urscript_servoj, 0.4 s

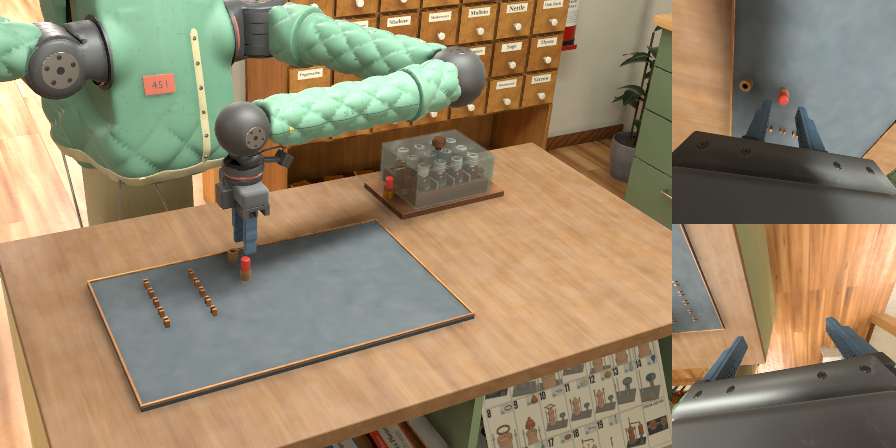R joints 0 111 11 106 113 -94 19, 598 -619 283, 0 0 -100, 0 -100 0, 110. L joints 93 19 -88 107 93 -92 -8, 657 -120 86, 0 0 -100, 99 -11 0, 34. Torso joints 524. Base. Camera 1794 -727 861, -71 50 -50, 56 83 4
servoj([-0.0047, 1.9328, 0.1922, 1.8574, 1.9664, -1.6331, 0.3353]) # right
rq_move(0) # right
servoj([1.6180, 0.3296, -1.5329, 1.8642, 1.6188, -1.6040, -0.1441]) # left
rq_move(175) # left
set_torso([0.524])
set_base([0.000, 0.000, 0.0000])

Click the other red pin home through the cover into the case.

servoj([-0.0032, 1.9367, 0.1956, 1.8535, 1.9714, -1.6376, 0.3332]) # right
servoj([1.6000, 0.3306, -1.5717, 1.8686, 1.5881, -1.5651, -0.1421]) # left
set_torso([0.519])
set_base([0.000, 0.000, 0.0001])
